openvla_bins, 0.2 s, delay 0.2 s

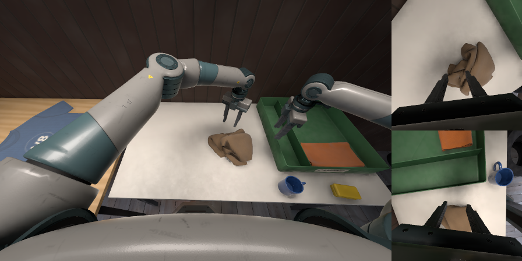R 406 3 647, 1 57 82, -31 78 -54, 60. L 195 -49 741, -2 64 76, 82 45 -36, 55. Base. Head 0 54. Camera 729, 0 -58 -82

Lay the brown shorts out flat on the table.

117 152 131 127 141 146 119 124 128 140 126 114 111 109 128 128 128 128 128
